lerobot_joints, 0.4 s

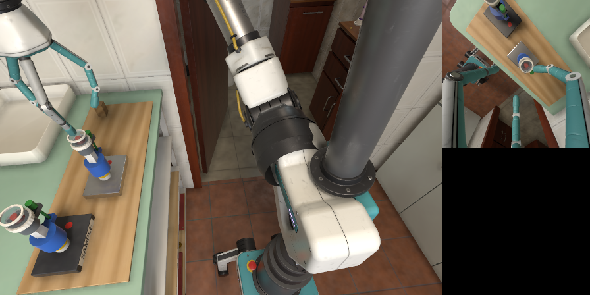R joints -13 137 55 107 137 -94 128, 500 -231 1136, 1 0 -100, 22 -97 0, 82, tips 0 -48 200, 41 23 200, -41 23 200. Torso joints 221. Base. Camera 236 169 1458, -7 -64 -77, -99 13 -1
{"j1.pos": -13.2, "j2.pos": 137.1, "j3.pos": 55.1, "j4.pos": 107.1, "j5.pos": 136.7, "j6.pos": -94.4, "j7.pos": 128.1, "grip.pos": 47, "thumb_x.pos": 0.0, "thumb_y.pos": -47.8, "thumb_z.pos": 199.7, "index_x.pos": 40.7, "index_y.pos": 23.2, "index_z.pos": 200.0, "middle_x.pos": -40.9, "middle_y.pos": 23.4, "middle_z.pos": 199.5, "t1.pos": 221.0, "forward.pos": 0.0, "left.pos": 0.0, "turn_left.pos": 0.0}

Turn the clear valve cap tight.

{"j1.pos": -11.4, "j2.pos": 137.2, "j3.pos": 56.0, "j4.pos": 108.0, "j5.pos": 138.7, "j6.pos": -95.4, "j7.pos": 129.4, "grip.pos": 48, "thumb_x.pos": 0.0, "thumb_y.pos": -48.3, "thumb_z.pos": 199.7, "index_x.pos": 41.5, "index_y.pos": 23.6, "index_z.pos": 200.0, "middle_x.pos": -41.9, "middle_y.pos": 23.8, "middle_z.pos": 199.4, "t1.pos": 221.0, "forward.pos": -0.1, "left.pos": 0.0, "turn_left.pos": 0.0}
